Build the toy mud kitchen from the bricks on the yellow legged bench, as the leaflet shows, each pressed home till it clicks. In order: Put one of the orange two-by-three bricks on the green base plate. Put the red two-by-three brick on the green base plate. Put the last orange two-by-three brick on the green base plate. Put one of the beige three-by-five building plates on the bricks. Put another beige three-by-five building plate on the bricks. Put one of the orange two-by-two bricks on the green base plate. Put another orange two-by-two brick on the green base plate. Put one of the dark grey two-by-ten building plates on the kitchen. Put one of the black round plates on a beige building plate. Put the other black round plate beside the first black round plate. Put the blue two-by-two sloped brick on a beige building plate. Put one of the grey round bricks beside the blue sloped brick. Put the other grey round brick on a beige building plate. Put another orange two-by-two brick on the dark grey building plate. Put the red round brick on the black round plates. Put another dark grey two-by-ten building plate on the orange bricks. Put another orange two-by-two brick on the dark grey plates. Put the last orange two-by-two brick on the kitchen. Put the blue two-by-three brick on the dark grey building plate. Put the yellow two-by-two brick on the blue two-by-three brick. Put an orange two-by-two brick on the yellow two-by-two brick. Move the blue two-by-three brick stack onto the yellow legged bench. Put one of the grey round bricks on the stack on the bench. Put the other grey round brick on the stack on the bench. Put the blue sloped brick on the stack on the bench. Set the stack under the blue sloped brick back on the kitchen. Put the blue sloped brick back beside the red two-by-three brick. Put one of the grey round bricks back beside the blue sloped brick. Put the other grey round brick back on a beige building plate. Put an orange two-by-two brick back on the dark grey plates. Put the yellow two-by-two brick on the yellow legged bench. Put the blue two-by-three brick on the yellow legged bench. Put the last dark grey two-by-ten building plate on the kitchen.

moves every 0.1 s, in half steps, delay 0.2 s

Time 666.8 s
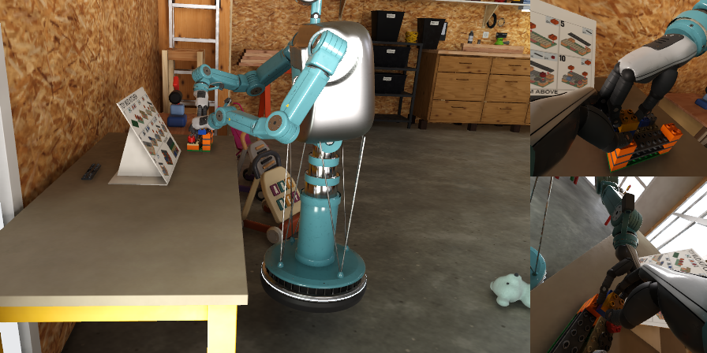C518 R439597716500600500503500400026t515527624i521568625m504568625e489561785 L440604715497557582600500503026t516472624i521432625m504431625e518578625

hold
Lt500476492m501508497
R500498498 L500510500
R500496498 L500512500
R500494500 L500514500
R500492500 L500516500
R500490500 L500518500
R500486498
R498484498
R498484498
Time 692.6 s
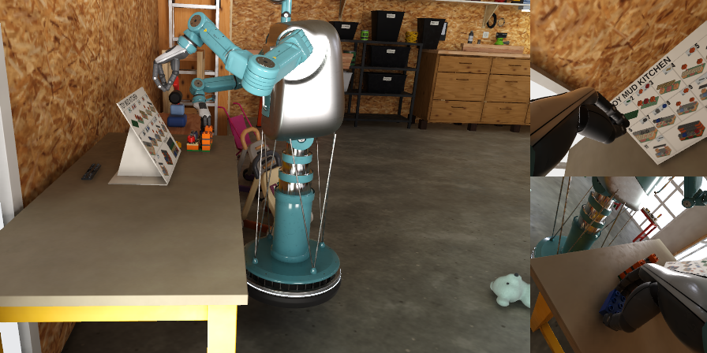C518 R434618773498600499538500407042t515520624i521576625m504577625e486557820 L423548616497600500599503517000t513455622i523450626m504447625e498532577

L500498496500498500500
L500500500
hold
R500502500500502500500t504531491i500479496m501489497
R502508500t504533490i500477495
R502512500500504500500t504535489i499476494m500487496
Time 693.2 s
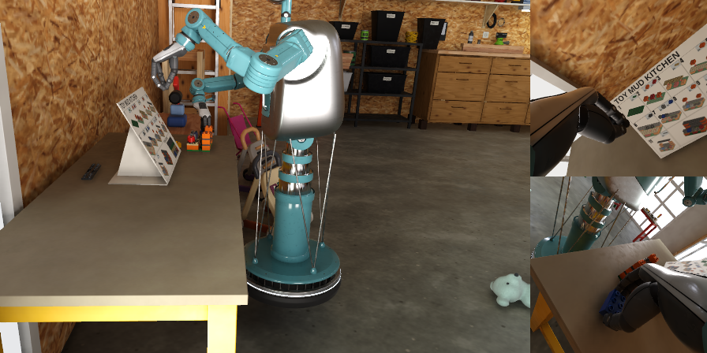C518 R434618773498600500538500407042t515520624i521576625m504577625e486557820 L423547612500600500598500519000t513455622i523450626m504447625e499530576

R500512500
R500510500
R500508500
Rt502521495i500487497m500493498 Li499500500
Rt500502500i500499500m500499500
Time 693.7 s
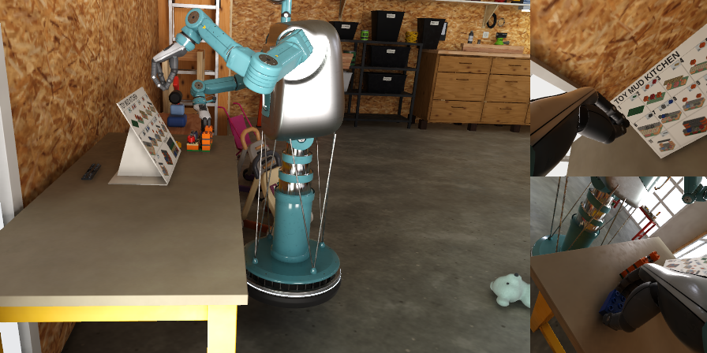C518 R434621773498600500535500406041t515520624i521576625m504576625e487558819 L423547612500600500598500519000t513455622i523450626m504447625e499530576

Rt500499500i500501500m500501500
Rt500499500i500501500m500502500
Rt500499500i500502500m500502500
Rt500498500i500502500m500503500 Li500501500
Rt500491500i500508500m500507500
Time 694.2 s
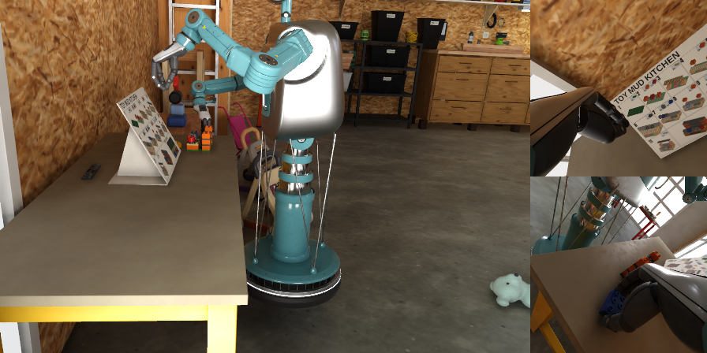C518 R434621773498600500535500406046t515517624i521578625m503578625e487558819 L423547612500600500598500519000t513455622i523449626m504447625e499530576

Rt500493500i500506500m501505500
Ri500503500m501502500
Rt500499500
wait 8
R500480500 L500486500
R500454500500502500500 L500470500
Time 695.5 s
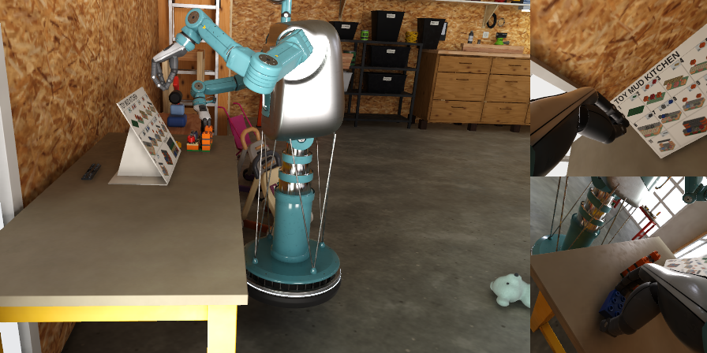C518 R434621773498600500535500407059t515510625i521584625m504583625e487558819 L423547612500600500598500519000t513455622i523449626m504447625e499530576

R496428500500516500500 L498464500
R494410502500534500500 L498468500
R484400503500554500500 L500480500
R474398503498568498500
R468398503498574498500
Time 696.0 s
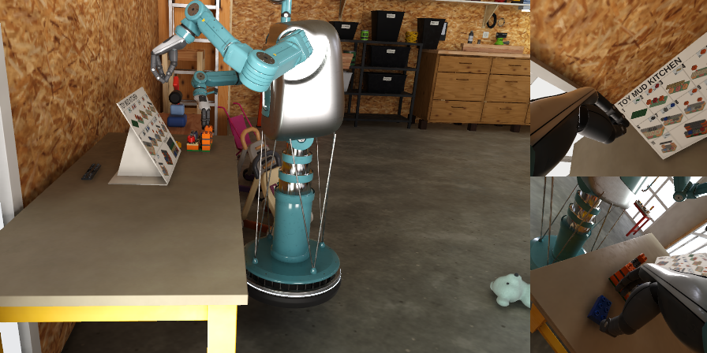C518 R433607773497600500524501403059t515510625i521584625m504583625e489552824 L423540612500600500598500519000t513455622i523449626m504447625e496528577

R464398505498576498500
R460400506498576498500
R458402506498576498500
R458402504498578500500
R456400506498578500500
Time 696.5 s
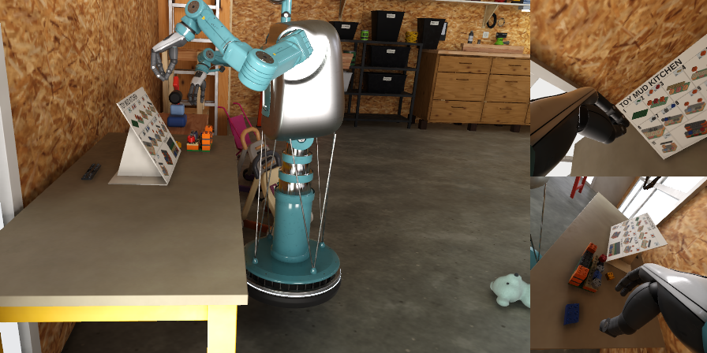C518 R425580774499600501459500409059t515510625i521584625m504583625e493538833 L423539612500600500598500519000t513455622i523449626m504447625e496528577

R456402506498576500500
R456402506498576500500
R458406504498576500500
R462412503500570500500
R470430503500554500500
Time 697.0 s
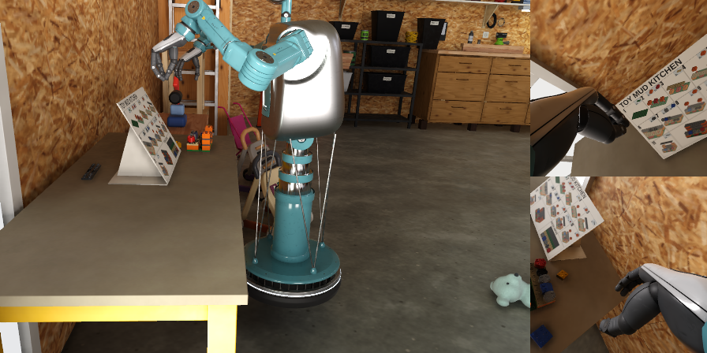C518 R414554776499600500410500456059t515510625i521584625m504583625e485534831 L423539612500600500598500519000t513455622i523449626m504447625e496528577

R478450503500538500500
R490474502500520500500
hold
hold
R500502500500500500500
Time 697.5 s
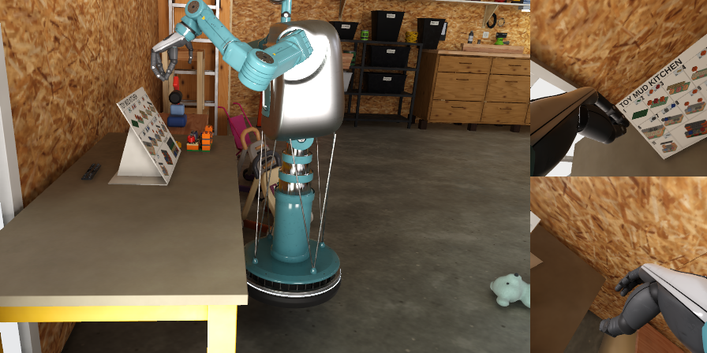C518 R407538777499600500400499499059t515510625i521584625m504583625e470532823 L423539612500600500598500519000t513455622i523449626m504447625e496528577

B500501500
B500506496
R500500498 B502515489
B504526480
B506536473
B507545466
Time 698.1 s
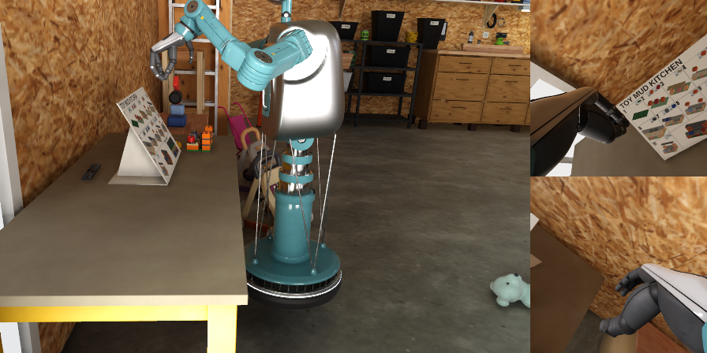C518 R408538776499600500400499501059t515510625i521584625m504583625e471532821 L422539612500600500598500517000t513455622i523449626m504447625e494528575

B508552460
B510558456
Lt501499500 B511562453
B512565451
B512565450
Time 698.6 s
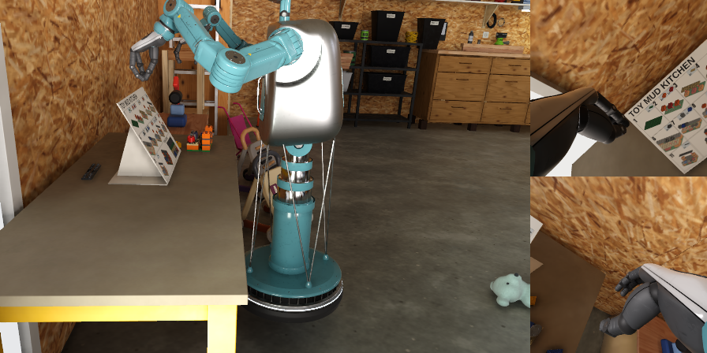C518 R416538767499600500401499514059t515510625i521584625m504583625e485532804 L408539602500600500600500504000t513455622i523449626m504447625e475528557

Lt501500500 B511564451
B510561453
B510556457
B509550462
B507542468
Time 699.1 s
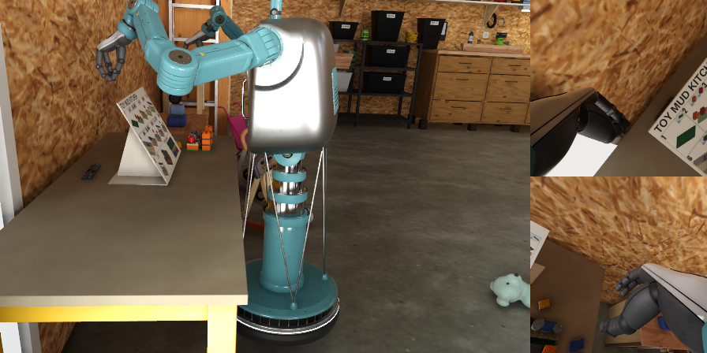C518 R425538753499600500405499532059t515510625i521584625m504583625e499532777 L386539593500600500599500485000t513455622i523449626m504447625e443528536

B505533474
B503524482
B502513490
hold
hold
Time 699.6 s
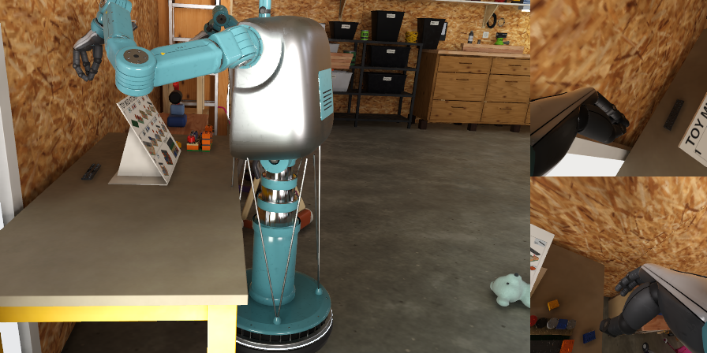C518 R428538744499600500409499542059t515510625i521584625m504583625e505532759 L372539589500600500597500474000t513455622i523449626m504447625e423528526

hold
L499500498
hold
hold
hold
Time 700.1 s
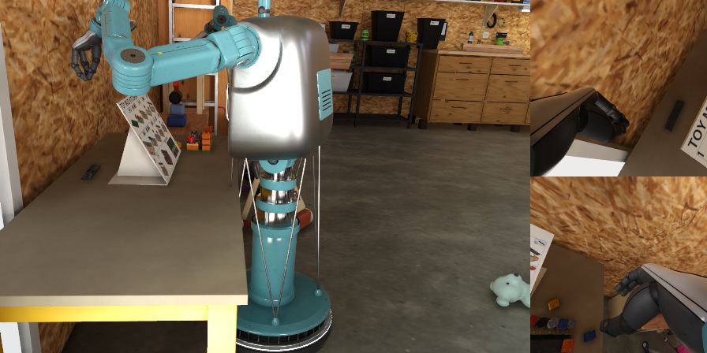C518 R429538744499600500410499543059t515510625i521584625m504583625e505532759 L371539590500600500597500474000t513455622i523449626m504447625e422528526

R500504500 L500504500e497508504
R498518501e493526499 L498520501e495530507
R498536501e488546499 L498536501e490552510
R497544499e485554501 L498544501499500498500e488562511
R500536500e488548502 L500536500e488554511
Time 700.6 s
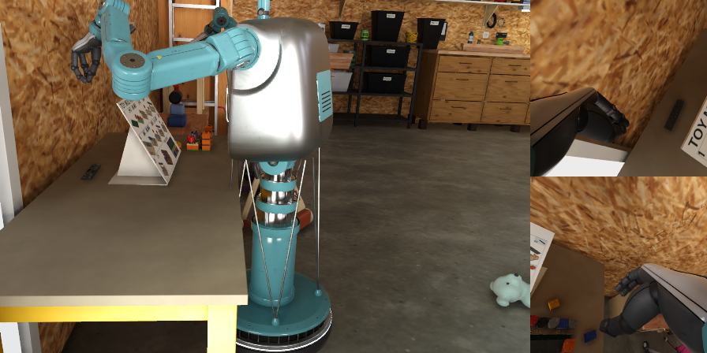C518 R429541744499600500410499543059t515510625i521584625m504583625e505534758 L371542590500600500596500474000t513455622i523449626m504447625e421531526

R502520499e491532500 L502520499500500500500e493538508
Re496512500 L504504498e497518506
R503498501
hold
hold
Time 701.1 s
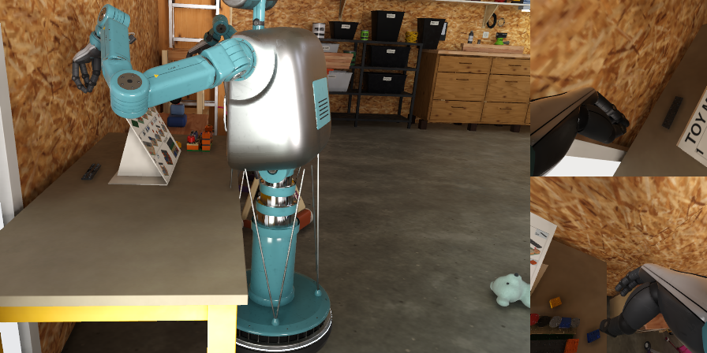C518 R429547744499600500410499543059t515510625i521584625m504583625e502544759 L371548590500600500596500474000t513455622i523449626m504447625e419542529

hold
L493518495500510500500
L486538491500522500500
L478562485500538500500
L474580482501548502500
L472594481501554502500
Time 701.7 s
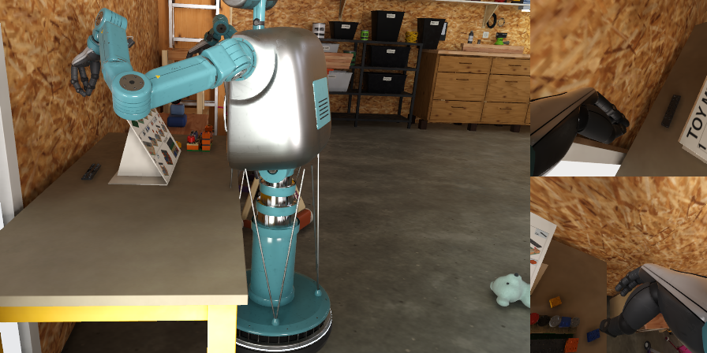C518 R429547744499600500410499543059t515510625i521584625m504583625e503544759 L370552589500600500594500466000t513455622i523449626m504447625e421543526

L471598484501558502500
L472600490500558500500
L476602497500558500500
L480602504499558503500
L482602512499558503500i499502499
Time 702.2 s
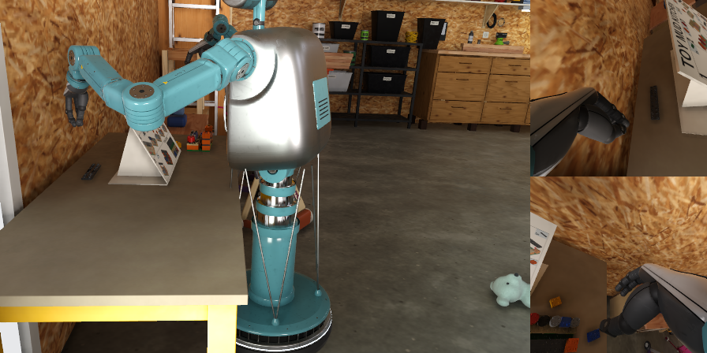C518 R429547744499600500410499543059t515510625i521584625m504583625e503544759 L363576585500600500567500426000t513455622i523449626m504447625e429549521

L486598528498558501500
L487592543498556501500
L490580562499542503500i500501500
L491566575499526503500
L492550582498512501500
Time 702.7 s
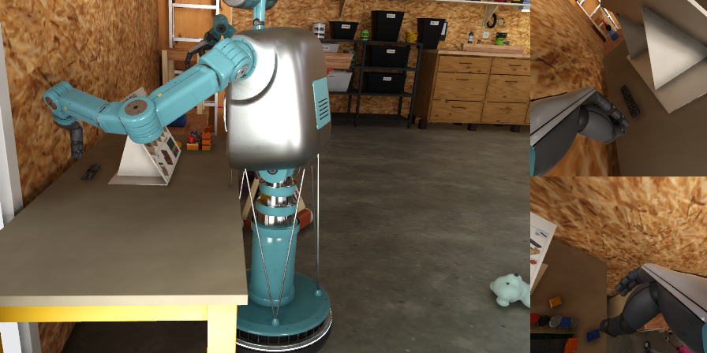C518 R429547744499600500410499543059t515510625i521584625m504583625e503544759 L358602590500600500521500402000t513455622i522449626m504447625e423560535

L493538583
L494524569
L497514549
L497506524
L499502507
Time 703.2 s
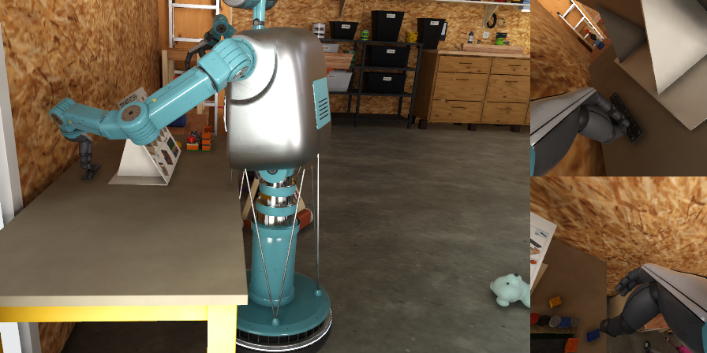C518 R429547745500600500410499543059t515510625i521584625m504583625e503544759 L356615610500600500509500400000t513455622i523449626m504447625e417565553

hold
hold
L503510496
L504522495
L505526493
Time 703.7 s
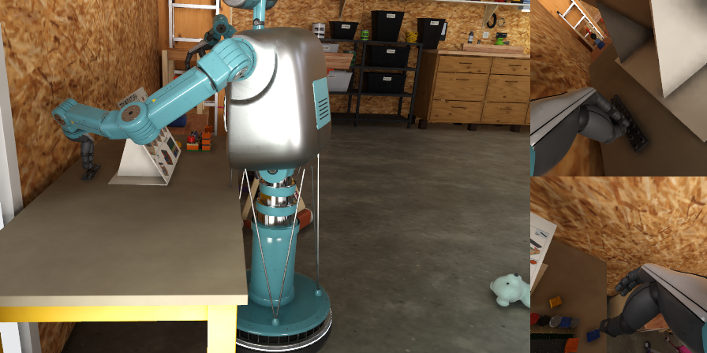C518 R429547744499600500410499543059t515510625i521584625m504583625e503544759 L356616613500600500509500400000t513455622i523449626m504447625e417566555

L505522493
L504512486
L503504480
L504504466500502500500
L506504456
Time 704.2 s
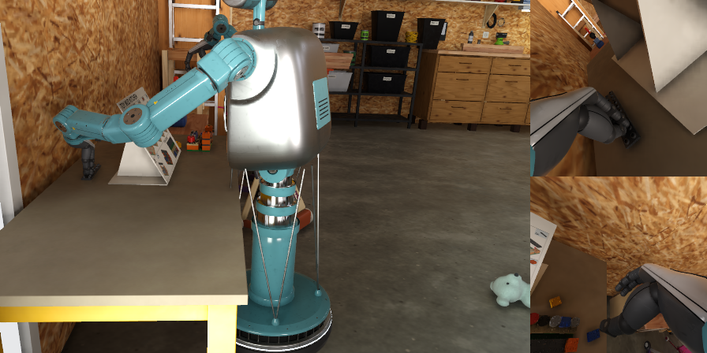C518 R429547745499600500410499543059t515510625i521584625m504583625e503544759 L357621611500600500509500400000t513455622i523449626m504447625e418567554

L508504448t502488496i498509496m501505498
L509504445500502500500t504476488i497518491m501509495
L509504445t505470484i497522488m501511494
L508502448499502498500t505476488i498518491m500509495
L510504447t506482492i500514494m500508496
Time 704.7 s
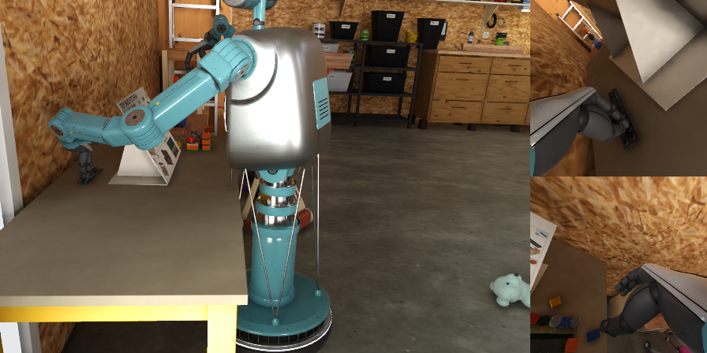C518 R429547744499600500410499543059t515510625i521584625m504583625e503544759 L359621599499600500508500400000t512452621i521451625m504448625e421567547

L512504446t505487495i500510496m500507497
L512504446500502500500t506491498i501508497m501505498
R499500498 L512504446t506496500i502505498m501504498
L513504448499502498500t504499501i500503499m501503499
L514504447t503502500i500501500m500502499
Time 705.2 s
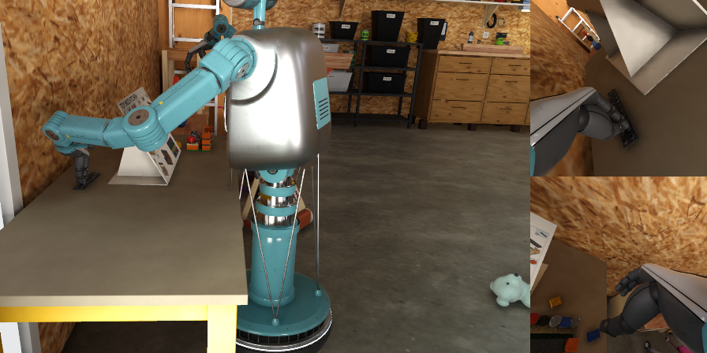C518 R429547744499600500410499543059t515510625i521584625m504583625e503544759 L361620586499600501507501400000t512451622i521452625m503446626e425566538

L516506446499502498500t504498499i499504498m501503498
L517506448i499504498
L517504448
L517504448497502499500
L517504448
